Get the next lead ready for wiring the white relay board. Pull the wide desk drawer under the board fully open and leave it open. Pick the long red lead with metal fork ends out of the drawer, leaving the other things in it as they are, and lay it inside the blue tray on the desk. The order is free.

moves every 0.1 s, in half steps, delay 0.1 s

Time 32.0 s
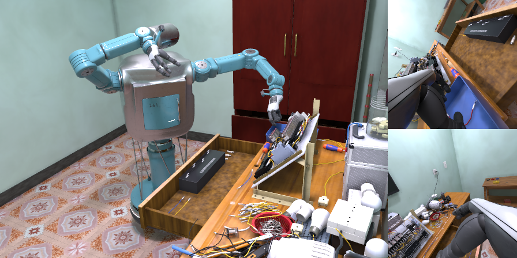C523 R476573591578559479471505404096t515488623i521606624m504606625e382565600 L593655635530593481547503588032t516485609i516421609m506456574e572592732

L456450533487500482500
L467464523490502489500
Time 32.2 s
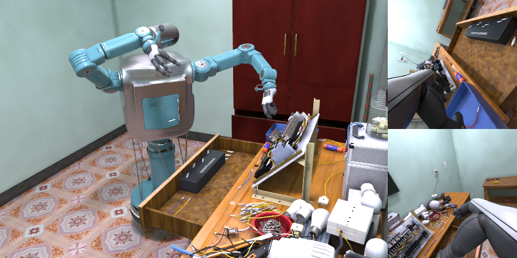C523 R476573591578559479471505404096t515488623i521606624m504606625e382565600 L588648638538589476547504588032t516485609i516421609m506456574e568586739

L479478512495502494500
hold
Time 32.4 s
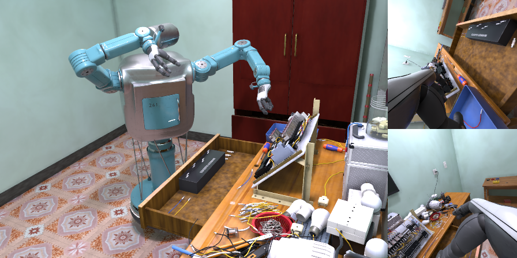C523 R476573591578559479471505404096t515488623i521606624m504606625e382565600 L585645640541587473548505588032t516485609i516421609m506456574e565584741

hold
L502502499500500500500
